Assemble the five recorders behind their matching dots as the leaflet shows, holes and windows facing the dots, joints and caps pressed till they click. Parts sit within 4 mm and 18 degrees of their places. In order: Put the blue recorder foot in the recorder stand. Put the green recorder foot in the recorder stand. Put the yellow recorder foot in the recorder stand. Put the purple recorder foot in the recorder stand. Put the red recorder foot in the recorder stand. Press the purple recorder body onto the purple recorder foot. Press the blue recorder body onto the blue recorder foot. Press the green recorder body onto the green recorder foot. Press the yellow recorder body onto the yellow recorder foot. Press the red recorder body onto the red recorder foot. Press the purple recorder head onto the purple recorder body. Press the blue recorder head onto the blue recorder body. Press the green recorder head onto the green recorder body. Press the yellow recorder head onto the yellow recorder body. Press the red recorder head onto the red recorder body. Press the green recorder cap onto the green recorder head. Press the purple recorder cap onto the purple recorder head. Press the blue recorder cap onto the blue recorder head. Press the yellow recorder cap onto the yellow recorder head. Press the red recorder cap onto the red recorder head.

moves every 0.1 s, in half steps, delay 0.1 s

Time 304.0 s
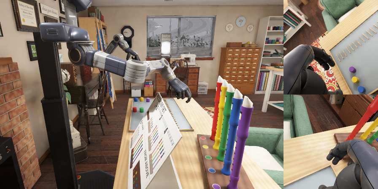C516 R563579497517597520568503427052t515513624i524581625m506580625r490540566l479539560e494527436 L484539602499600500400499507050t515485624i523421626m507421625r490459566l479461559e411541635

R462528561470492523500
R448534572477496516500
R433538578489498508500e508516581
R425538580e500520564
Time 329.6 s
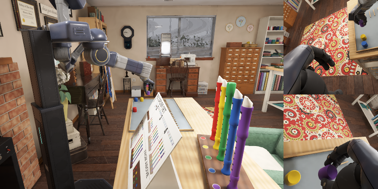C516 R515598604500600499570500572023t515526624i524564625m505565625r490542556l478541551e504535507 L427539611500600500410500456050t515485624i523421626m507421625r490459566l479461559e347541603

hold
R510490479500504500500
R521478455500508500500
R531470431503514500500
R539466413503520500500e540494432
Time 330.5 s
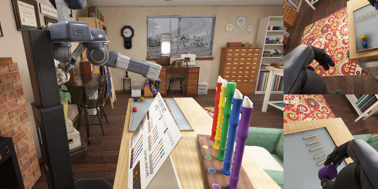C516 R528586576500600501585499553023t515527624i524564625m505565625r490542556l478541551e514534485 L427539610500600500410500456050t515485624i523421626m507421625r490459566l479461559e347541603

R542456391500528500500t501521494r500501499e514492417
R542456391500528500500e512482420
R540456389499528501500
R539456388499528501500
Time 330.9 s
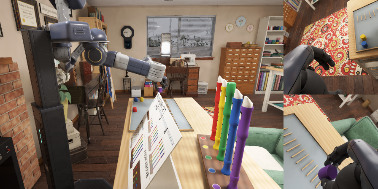C516 R537577553501600502594499534023t515526624i524564625m505564625r490543556l478541551e518532466 L427539610500600500410500456050t515485624i523421626m507421625r490459566l479461559e347541603

R538458389499528501500e495486422
R538456389500528500500e490482423
R536456388500530500500e486482425
R535456389499530501500e483482430
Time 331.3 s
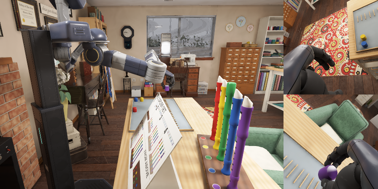C516 R545567528501600502599499513023t514526624i524564625m505564625r490543556l478541551e516529447 L427539610500600500410500456050t515485624i523421626m507421625r490459566l479461559e347541603

R533456390499528501500e479482432
R533456390500528500500e475482433
R532456389499528499500
R531456387499528499500
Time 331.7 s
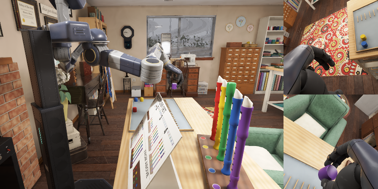C516 R553558504501600502600499491023t514526624i524564625m505564625r490543556l478541551e511525431 L427539610500600500410499456050t515485624i523421626m507421625r490459566l479461559e347541603

R531456387500528500500e467482446
R531456387499528501500e469478450
R529456389499528501500e470478457
R526456389500528500500e467478457
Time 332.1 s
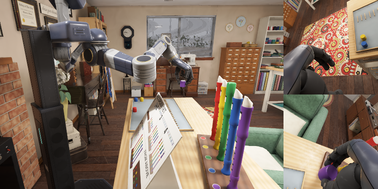C516 R559548479501600501595499470023t514526624i524564625m505564625r490543556l478541551e503522418 L427539610500600500410500456050t515485624i523421626m507421625r490459566l479461559e347541603

R525458387499528499500
R525458387499528499500
R526458386499528499500e474478473
R524460386499528499500e474474475
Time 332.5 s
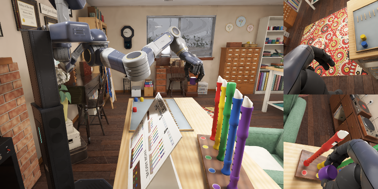C516 R565539454502600501587499450023t514526624i524564625m505564625r490543556l478541551e496518410 L427539610500600500410500456050t515485624i523421626m507421625r490459566l479461559e348541603

R521460386499528499500e479472481
R521460386500528500500e483476486
R519462384500528500500e490476490
R519464384499528499500e490468493
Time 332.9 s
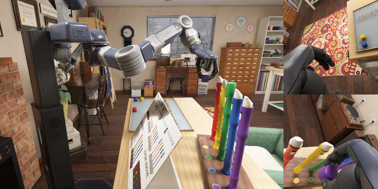C516 R571531429501600501574500433023t514526624i524564625m505564625r490543556l478541551e491512405 L427539610500600500410500456050t515485624i523421626m507421625r490459566l479461559e348541603

R518466383499528499500
R514468381499528499500
R512470383499526499500
R512474380497522500500
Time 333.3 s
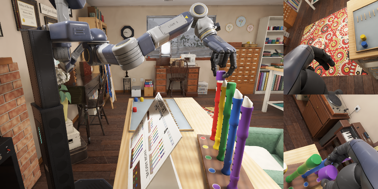C516 R574524402501600500558499419023t514526624i524563625m505564625r490543556l478541551e489506404 L427539610500600500410500456050t515485624i523421626m507421625r490459566l479461559e347541603

R510480380497512500500e506474506
R508486381499504499500e498476504
R502500393
R499512409
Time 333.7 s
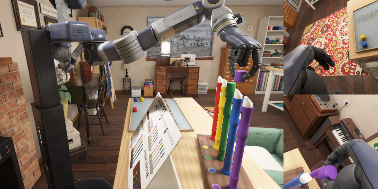C516 R577520376501600500551500414023t514526624i524563625m505564625r490543556l478541551e490501405 L427539610500600500410500456050t515485624i523421626m507421625r490459566l479461559e348541603

R497524439
R498528469
R497520489
hold
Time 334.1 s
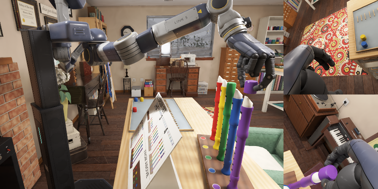C516 R577526364501600500551499414023t514526624i524563625m505564625r490543556l478541551e490502406 L427539610500600500410499456050t515485624i523421626m507421625r490459566l479461559e348541603

R497498503499500499500
hold
hold
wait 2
R494498500
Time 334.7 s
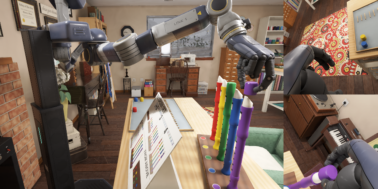C516 R577526364502600499551498414023t514526624i524563625m505564625r490543556l478541551e490503405 L427539610500600500410499456050t515485624i523421626m507421625r490459566l479461559e348541603

R493498501t503522493m501489496
hold
R496498501
hold
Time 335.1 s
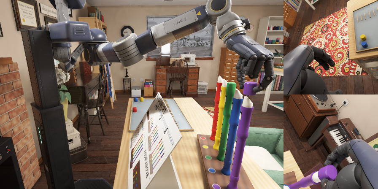C516 R576526364502600499551498414023t515526624i524564625m507564625r490543556l478541551e489503405 L427539610500600500410499456050t515485624i523421626m507421625r490459566l479461559e348541603

hold
R497500500500500503500
R499504499501500507500
R500510500
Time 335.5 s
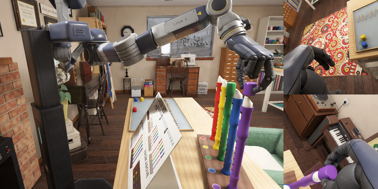C516 R576527365500600499551499414023t515526624i524564625m507564625r490543556l478541551e490503405 L427539610500600500410499456050t515485624i523421626m507421625r490459566l479461559e348541603

R499518501
R496522498
R496522498
R497520500
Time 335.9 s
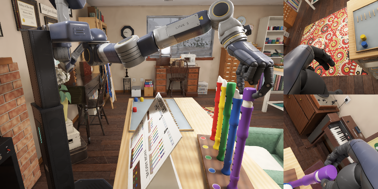C516 R576531364498600500551501414023t515526624i524564625m507564625r490543556l478541551e491504406 L427539610500600500410499456050t515485624i523421626m507421625r490459566l479461559e348541603

R497516500
R497508500
hold
R496498501
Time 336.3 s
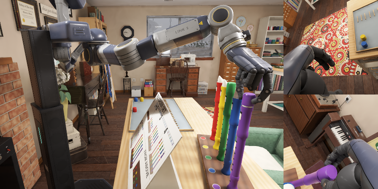C516 R577534364498600500551501414023t515526624i524564625m507564625r490543556l478541551e490507405 L427539610500600500410499456050t515485624i523421626m507421625r490459566l479461559e348541603

hold
hold
hold
R497500500t504526491i498487496m499487494
R497504500t504530489i497485495m499485493
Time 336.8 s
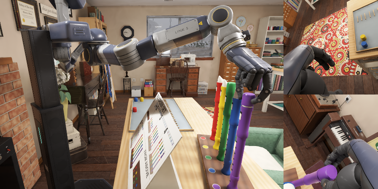C516 R576534365498600500551501414023t515526624i524564625m507564625r490543556l478541551e490507405 L427539610500600500410499456050t515485624i523421626m507421625r490459566l479461559e348541603

R497508500
R496512498i497484495
R496516498
R497520500
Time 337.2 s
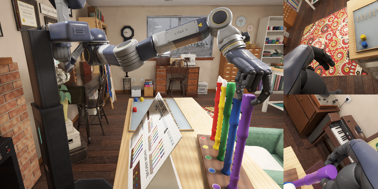C516 R576535365499600499552500414022t516526624i523564625m507564625r490543556l478541551e490508405 L427539610500600500410500456050t515485624i523421626m507421625r490459566l479461559e348541603

R499522499
R497522497
R499524496
R499522496
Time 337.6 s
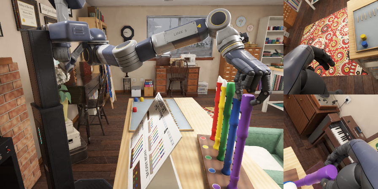C516 R576536365500600499552499414022t515526624i523564625m507564624r490543556l478541551e490508404 L427539611500600500410500456050t515485624i523421626m507421625r490459566l479461559e348541603

R497514497
R497508497
R499502496
R499496496
R497492497e501488501
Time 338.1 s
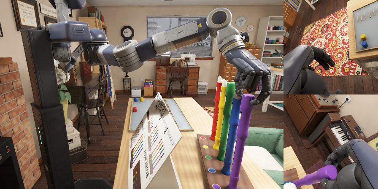C516 R576535365499600499551500414022t515526624i523563625m507564624r490543556l478541551e490508405 L427539610500600500410499456050t515485624i523421626m507421625r490459566l479461559e348541603

R496490501
R496490501
hold
hold
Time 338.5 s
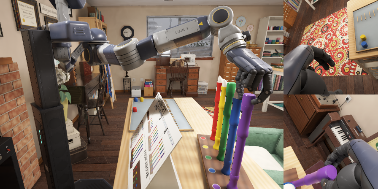C516 R577535365498600500551501414023t515526624i523564625m507564625r490543556l478541551e490506405 L427539610500600500410499456050t515485624i523421626m507421625r490459566l479461559e347541603

hold
R496502498t502524492i499488496m499489496
R494506500t501508498i500496499m500496499
Rt500499500i500501500m500501500
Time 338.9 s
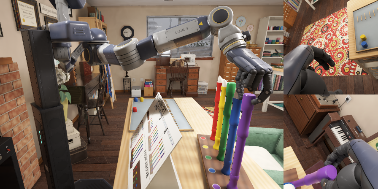C516 R577535364498600500551501414023t515526624i524564625m507564625r490543556l478541551e490507405 L427539610500600500410499456050t515485624i523421626m507421625r490459566l479461559e347541603

R497498500t500498500i499502500m500502500
R497496500t500497500i499503500m500503500
R497492500t500497500i499504500m500504500
R497470500t500490500i500513500m500511500r500500503l500500503
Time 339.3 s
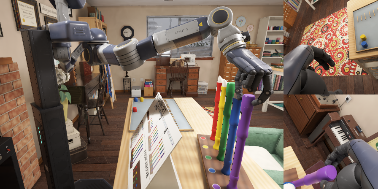C516 R576535364498600500551501414029t515522624i523567626m507567625r490543556l478541551e490507405 L427539610500600500410499456050t515485624i523421626m507421625r490459566l479461559e347541603

R497446506i500513500m500512500r500499503l500499503
R495432530500494500500m499509500r500498507l501498506
R495430558500486500500r500499503l500499504
R493438585500478500500r500500502l500500503e489478494
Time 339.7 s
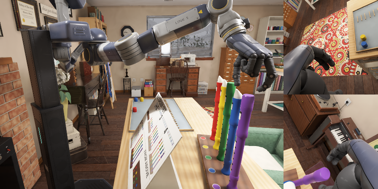C516 R577524369498600500554501416051t515513624i523580626m507580625r490541561l478540556e491502406 L427539610500600500410499456050t515485624i523421626m507421625r490459566l479461559e347541603

R491450603500472500500r500500502l500500502e486488491
R488464611500470500500e486498491
R488472617500470500500r500500502e493500496
R485482620501470501500r500500502l501500501e500504500
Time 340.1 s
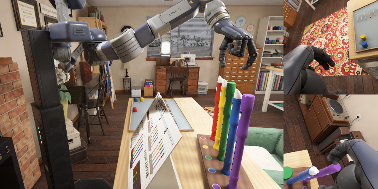C516 R575514392499600498570499429052t515513624i523580626m506580625r490541564l478540558e488499404 L427539610500600500410499456050t515485624i523421626m507421625r490459566l479461559e348541603

R482488620503470500500e504506502
R481496618503468500500e510510504
R479500620501468501500t500501500r500499501e513510507
R478506618501470501500e515510510
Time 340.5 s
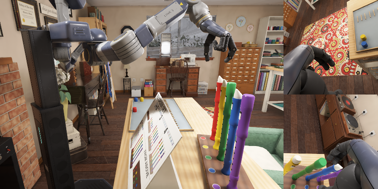C516 R572512418499600498585500448052t515513624i523580626m506580625r490541565l479540559e488501404 L427539610500600500410499456050t515485624i523421626m507421625r490459566l479461559e348541603

R478510618503470500500e522514515
R474516617503470500500e524518516
R474518617500468500500e524510519
R471522614501470501500
